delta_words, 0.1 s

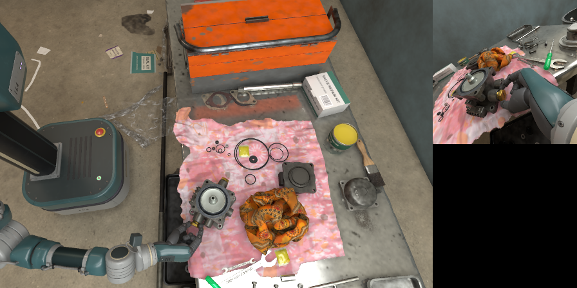R -54 829 102, 44 48 76, 87 0 -50, 9, tips 6 31 125, 24 65 126, 6 45 76, -10 41 68, -21 40 61. Camera 862, 1 91 41, 100 -2 0

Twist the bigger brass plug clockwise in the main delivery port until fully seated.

R right 0 tipaway 0 close 9t511503499i493496499m500500499r500500500l500500499
